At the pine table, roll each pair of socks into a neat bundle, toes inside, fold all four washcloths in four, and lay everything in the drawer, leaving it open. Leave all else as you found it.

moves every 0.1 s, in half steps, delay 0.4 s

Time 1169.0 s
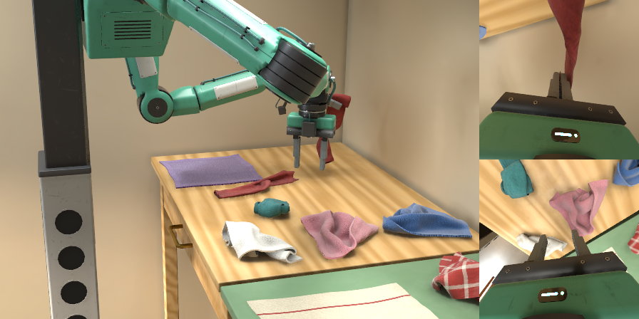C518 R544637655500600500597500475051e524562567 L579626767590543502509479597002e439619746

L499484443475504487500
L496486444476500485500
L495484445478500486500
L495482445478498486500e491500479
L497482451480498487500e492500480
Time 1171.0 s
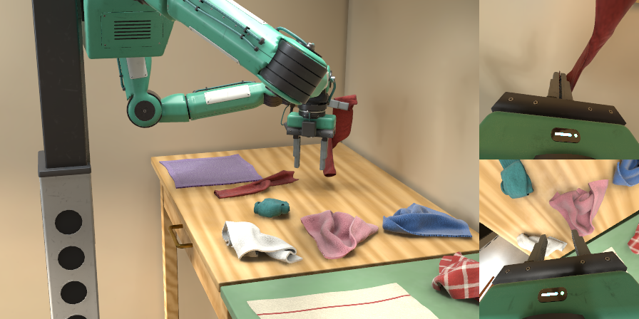C518 R544637655500600500597500475051e524562567 L579620738597518483514517598002e433619735

hold
hold
hold
hold
hold
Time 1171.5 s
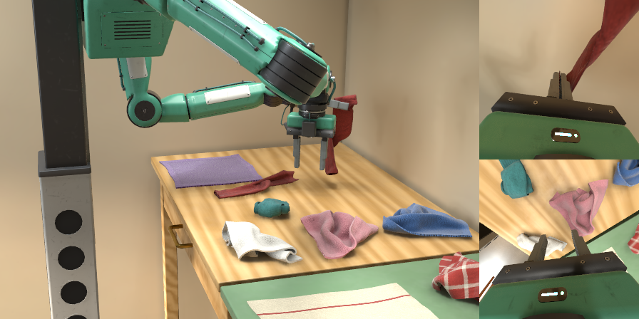C518 R544637655500600500597500475051e524562567 L579620738597518483514517598002e433619735

hold
hold
hold
hold
hold
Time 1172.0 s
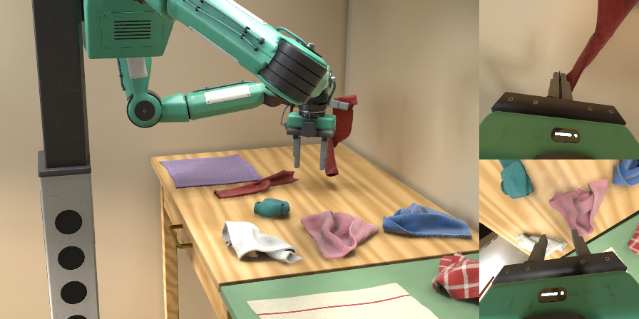C518 R544637655500600500597500475051e524562567 L579620738597518483514517598002e433619735

hold
hold
hold
hold
hold
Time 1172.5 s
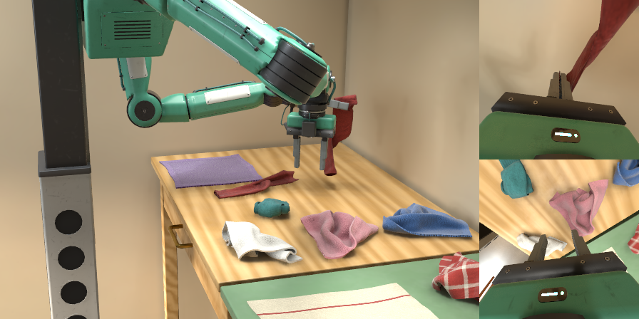C518 R544637655500600500597500475051e524562567 L579620738597518483514517598002e433619735

hold
hold
hold
hold
hold
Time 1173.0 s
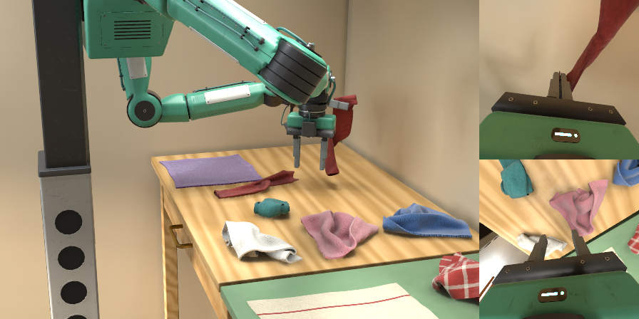C518 R544637655500600500597500475051e524562567 L579620738597518483514517598002e433619735

hold
hold
R509498509501514498500 L492520498504502500500
R519500515501528498500 L487542495511502501500
R523500517500532500500 L481544492512502502500
